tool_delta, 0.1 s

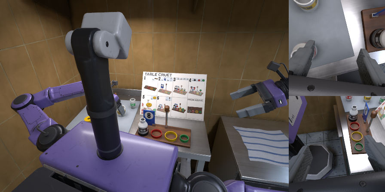R 322 308 475, -81 53 25, 24 -11 97, 94. L -171 496 739, 23 92 31, 81 -1 -58, 76. Base. Camera 648, -2 48 87, 100 3 0

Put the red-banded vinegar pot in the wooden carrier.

R500500500500500500500 L475444500503499495500 B500500500
